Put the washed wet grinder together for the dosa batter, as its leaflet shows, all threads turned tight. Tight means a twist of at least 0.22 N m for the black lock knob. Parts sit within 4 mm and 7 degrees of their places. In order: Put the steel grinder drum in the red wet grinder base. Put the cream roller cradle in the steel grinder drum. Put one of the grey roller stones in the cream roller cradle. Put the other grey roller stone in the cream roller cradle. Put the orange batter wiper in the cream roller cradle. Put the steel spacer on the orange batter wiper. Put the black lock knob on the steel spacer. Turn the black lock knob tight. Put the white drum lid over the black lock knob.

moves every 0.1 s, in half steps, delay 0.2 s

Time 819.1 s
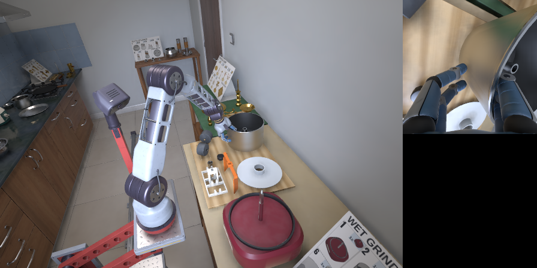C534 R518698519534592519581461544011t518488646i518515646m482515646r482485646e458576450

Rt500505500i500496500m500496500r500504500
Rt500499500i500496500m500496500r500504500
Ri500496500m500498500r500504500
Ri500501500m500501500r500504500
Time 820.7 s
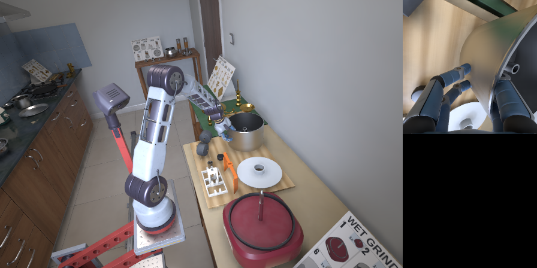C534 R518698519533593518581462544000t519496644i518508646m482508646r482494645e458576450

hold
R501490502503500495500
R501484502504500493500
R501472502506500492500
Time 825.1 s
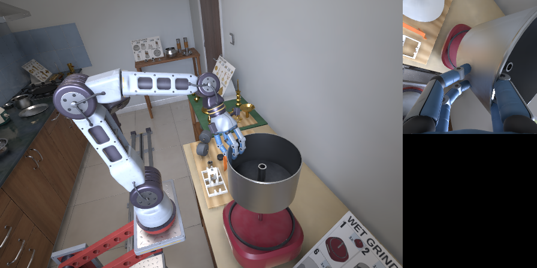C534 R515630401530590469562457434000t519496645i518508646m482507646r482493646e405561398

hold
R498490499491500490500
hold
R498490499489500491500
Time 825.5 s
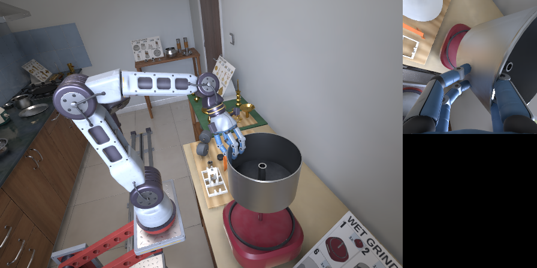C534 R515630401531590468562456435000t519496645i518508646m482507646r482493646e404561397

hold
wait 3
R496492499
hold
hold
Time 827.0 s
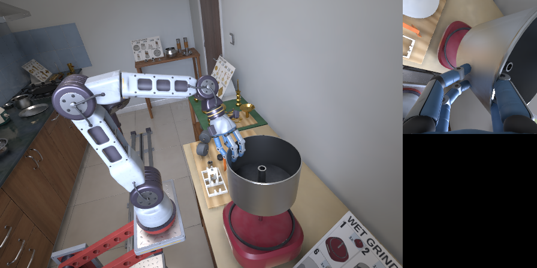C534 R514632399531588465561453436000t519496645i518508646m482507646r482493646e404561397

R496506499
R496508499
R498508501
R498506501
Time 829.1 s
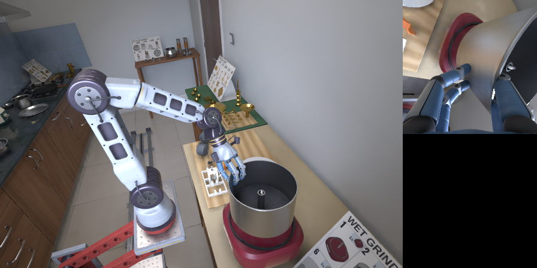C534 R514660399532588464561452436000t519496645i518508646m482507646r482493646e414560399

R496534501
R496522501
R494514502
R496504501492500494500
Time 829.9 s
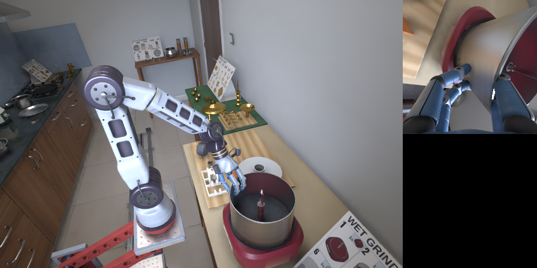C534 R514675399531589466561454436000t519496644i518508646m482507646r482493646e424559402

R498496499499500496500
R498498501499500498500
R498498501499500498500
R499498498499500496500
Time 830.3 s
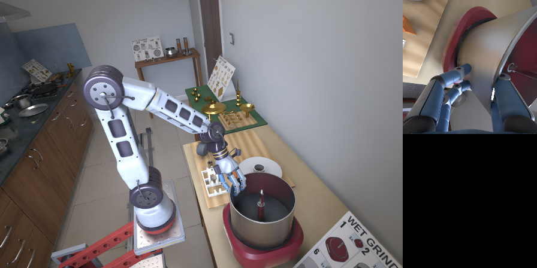C534 R514675399530590468562456435000t519496644i518508646m482508646r482494645e424559402

R499498498499500496500
hold
hold
R499506498507500504500t500521487i500465477m500465477r500532479
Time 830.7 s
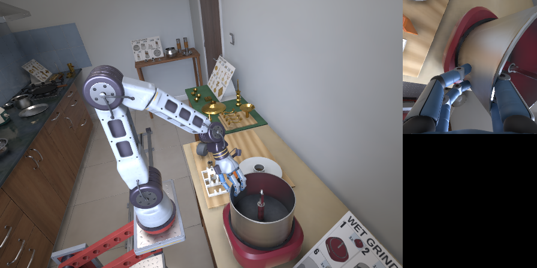C534 R514675399529590469563457435000t519497644i518508646m482508646r482494645e424559402

Rt500508496i500487494m500487494r500512494
R499506498t500499500i500499500m500499500r500499500
Ri500501500m500501500
Rt500499500r500498501
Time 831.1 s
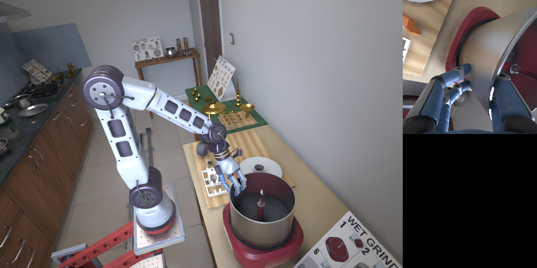C534 R514675399527592472564462433000t519497644i518508646m482508647r482495645e424559402

Rt500499500i500500499m500500499r500498501
Rt500497500i500502499m500502499r500496500
Rt499491500i500506499m500507499r500491500
Rt499487502i500509500m500510500r500489501
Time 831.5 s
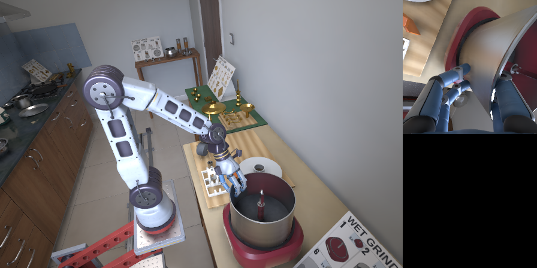C534 R514676399527592472563461433000t519494644i518511647m482511647r482493645e424559402

Ri500507500m500507500r500492501
Rt500495501i500503500
Ri500501500
hold
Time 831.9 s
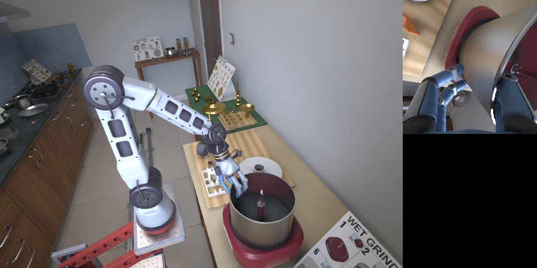C534 R514676399527592472563461433022t518481646i518519646m482519646r482482646e424559402

Rm500499500
hold
hold
Rt500500501
hold
R501500502
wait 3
R500490500t500496500i500503501m500504501r500496501
R500474500t500493500i500507501m500507501r500492501
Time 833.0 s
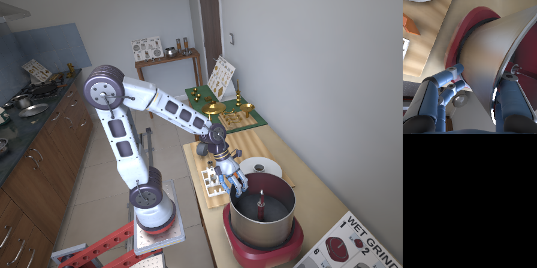C534 R514676399527592472563461433021t518482647i518519646m482518646r482482646e425559402

R500454500t500491499i500509500m500510500r500490500
R500436500t500493500
R500424500
R500422500i500502500r500498500
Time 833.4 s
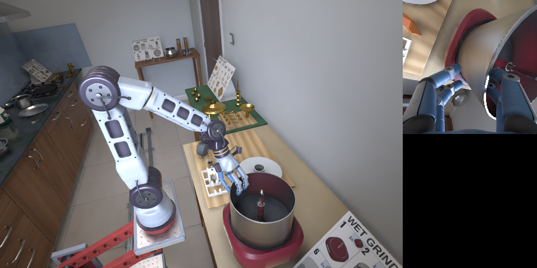C534 R514672399527592472563461433030t518477647i518522647m482522647r482477647e420559402

R500430500501502502500
R499442504
R493464519503504503500
R484488538506508505500
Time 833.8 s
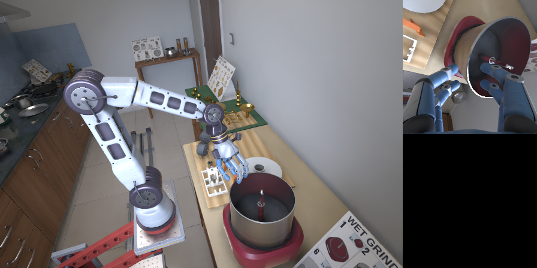C534 R514656399528592472563461433041t518471647i518528646m482528646r482472646e411560400

R475516559508516506500
R467536574511520509500
R465550581513522511500
R464558583516524512500
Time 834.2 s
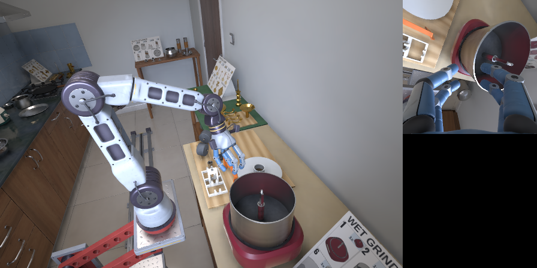C534 R511650405524593474561465429041t518471647i518528647m482529646r482472646e411560398

R464562583518526511500
R464562583519528509500
R463564581521528508500
R465564581521526508500
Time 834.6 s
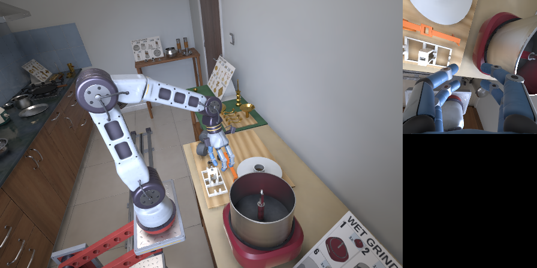C534 R502663425511597481548478415041t518471647i518528647m482529646r482472646e420559400

R467562574519524507500
R471556567516520506500
R476546553514516504500
R481538543511512501500
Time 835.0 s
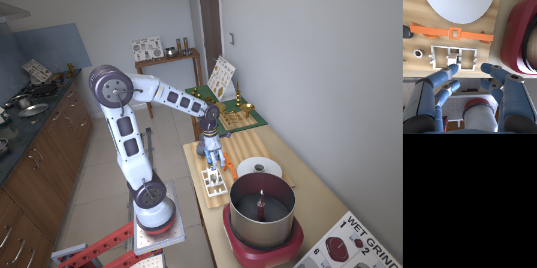C534 R494677442503600492531492405041t518471647i518528647m482529646r482472646e428559404

R487526529506508500500
R492516517504504501500
R496506507
hold
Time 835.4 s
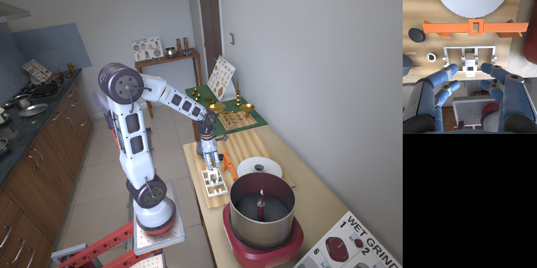C534 R490685452501600499522498402041t518471647i518528647m482529646r482472646e434559409

hold
R501506496
R502516493501500502500
R502530491
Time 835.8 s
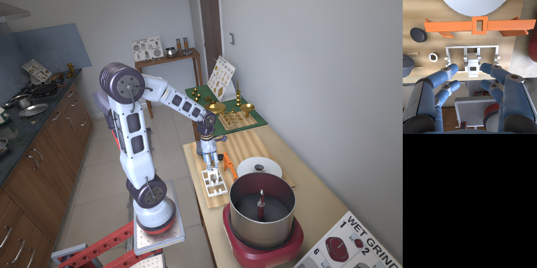C534 R489686453501600500521500402041t518471647i518528647m482529646r482472646e434559409

R500540494
R499538496
R500532500
R500524500
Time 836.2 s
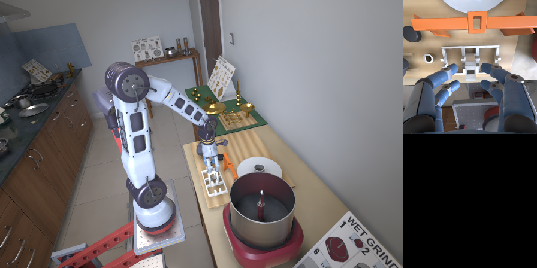C534 R490690452500600500521500402041t518471647i518528647m482529646r482472646e438560412

R500516500
R500508500
hold
hold
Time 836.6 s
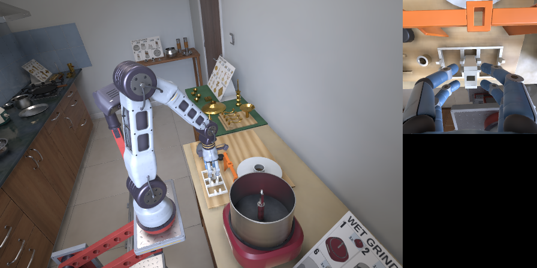C534 R490697451500600500521500402041t518471647i518528647m482529646r482472646e442561415

hold
Rt500504500i500497500m500497500r500503500
Rt500505500i500495500m500495500r500505500
Rt500506500
Rt500506500i500495500m500495500r500505500
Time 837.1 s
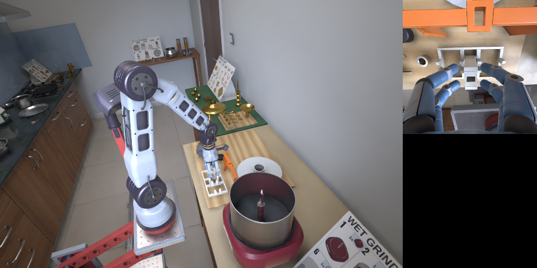C534 R490697451500600500521500402038t518473647i518527647m482528646r482473646e443561415

Rt500505500i500495500m500495500r500505500
Rt500506500i500495500m500495500
Rt500505500i500495500m500495500r500505500
Rt500505500i500495500m500495500r500504500
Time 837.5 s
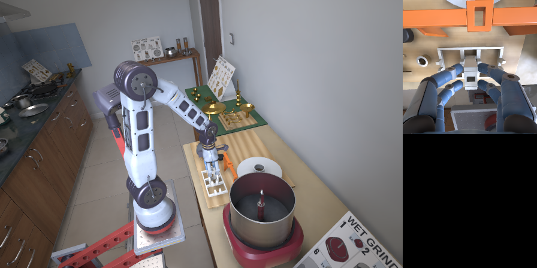C534 R490697451500600500521500402026t518480647i518522647m482522646r482478646e443561415

Rt500500499i500500499m500501500r500505500
Rt500502499i500498499m500499499r500501500
Rt500515494i500480492m500481492r500518493
Rt500527487i500463481m500463481r500533482
Rt500535480i500453469m500454470r500544470
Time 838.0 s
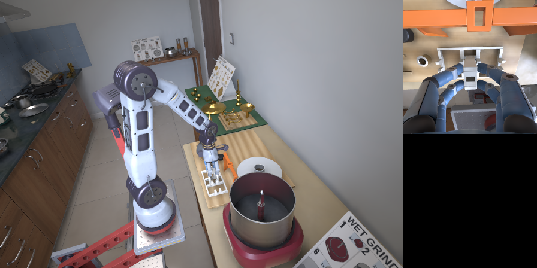C534 R490697451500600500521500402022t518482647i518520647m482520647r482482647e442561415

hold
Rt500533480i500455470m500456471
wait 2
R500488500
R500474500
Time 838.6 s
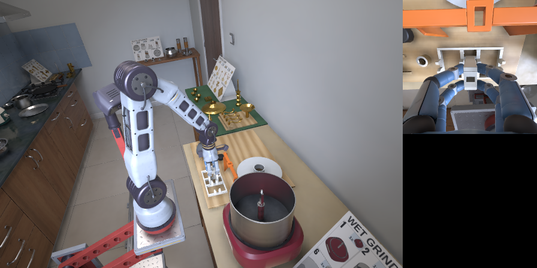C534 R490698451500600500521500402017t518485646i518518646m482517646r482484646e443561415

R499454498
R501436498
R503414497
R505402494
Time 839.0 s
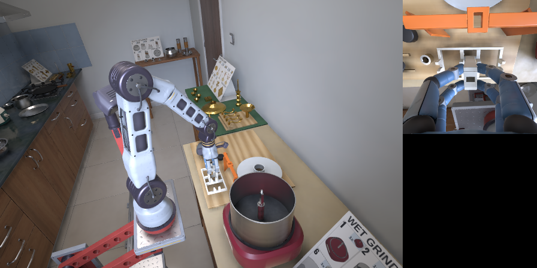C534 R490694451500600500521500402017t518485646i518518646m482517646r482484646e438560412

R505396490500498500500
R508396485
R513398480
R516400477
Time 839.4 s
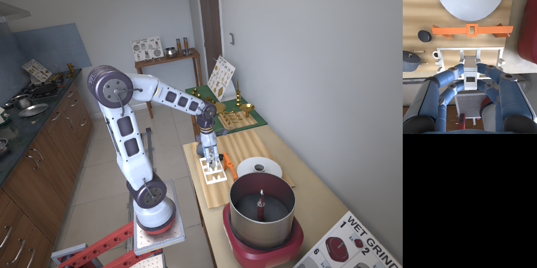C534 R491672450500600501522500402017t518485646i518518646m482517646r482484646e425559402

R520402469500498500500
R524406460
R531416449
R537424441
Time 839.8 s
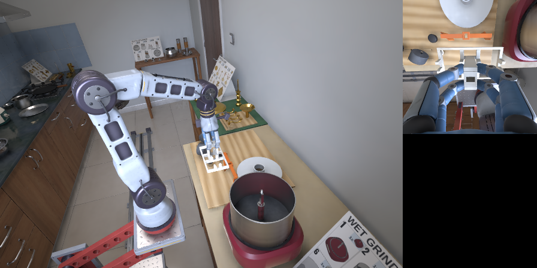C534 R494650445500600501523501403017t518485646i518518646m482517646r482484646e416560397

R545438431498498501500
R549450423
R553466418
R554480414
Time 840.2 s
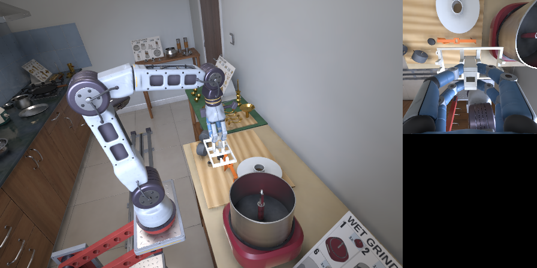C534 R502633432500600501524501403017t518485646i518518646m482517646r482484646e414560398

R555494411498498499500
R555502411
R551508419
R546508428
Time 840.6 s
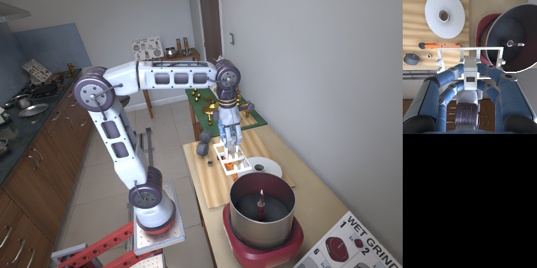C534 R513628414500600502525501403017t518485646i518518646m482517646r482484646e419559402

R537508441
R530506454
R520502469
R513502482
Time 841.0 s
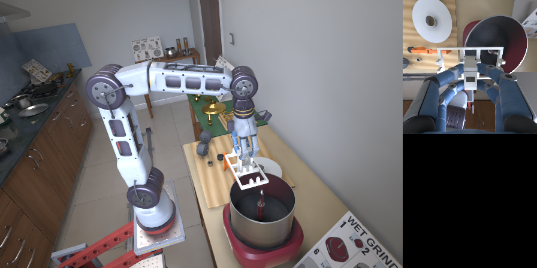C534 R523629398500600501525501403017t518485646i518518646m482517646r482484646e429559403

hold
hold
hold
R504498491
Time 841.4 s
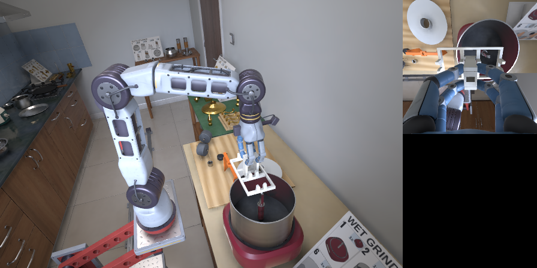C534 R527630393500600501525501403017t518485646i518518646m482517646r482484646e432559402

R510498478
R518500461
R525502451498498499500
R526506447
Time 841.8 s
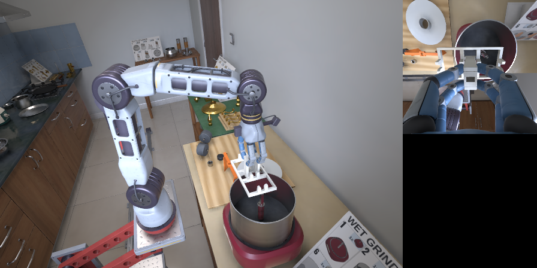C534 R527629392500600501525501403017t518485646i518518646m482517646r482484646e433559402

R522512454
R514530471
R507546488
R501556498
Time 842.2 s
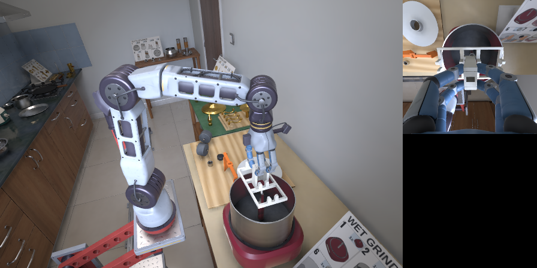C534 R533631380501600500526500403017t518485646i518518646m482517646r482484646e440560400

R500558500
R500556500
R500550500
R500534500
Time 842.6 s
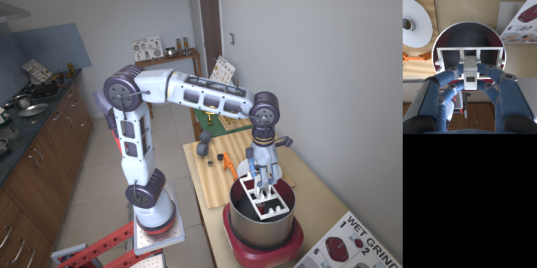C534 R534642379501600500526500403017t518485646i518518646m482517646r482484646e443560399

R500520500
R500510500
hold
hold
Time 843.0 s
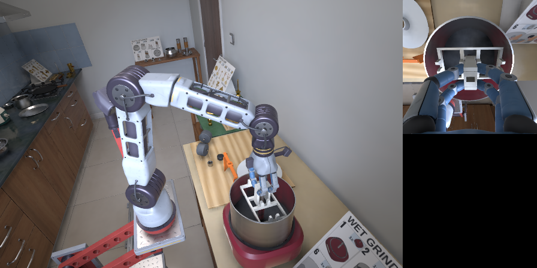C534 R534651379501600500526499403017t518485646i518518646m482517646r482484646e444561398

hold
R498500501
R496502501
R496506501
R498510501
